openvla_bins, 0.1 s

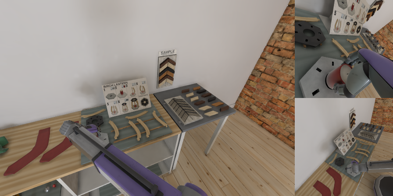R -382 268 903, 0 80 60, 62 -47 63, 49, tips 16 15 122, 21 77 123, 4 80 123, -13 73 119, -28 74 107. Base. Head -27 37. Camera 869, 0 -80 -60

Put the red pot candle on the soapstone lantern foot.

129 129 129 127 129 127 92 128 128 128 128 128 128 128 128 128 128 128 128 128 128 128 128 128 128 128 128
